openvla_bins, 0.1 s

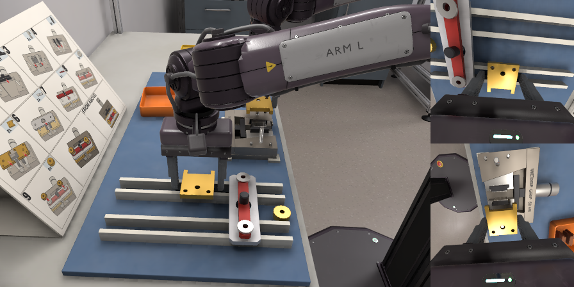R 98 -95 757, -2 81 59, -100 -3 1, 58. L -31 67 597, -2 81 59, -100 -3 2, 70. Base. Camera 450, 2 -81 -59

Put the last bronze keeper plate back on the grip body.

128 132 131 128 128 128 111 128 128 128 128 128 128 163 128 128 128
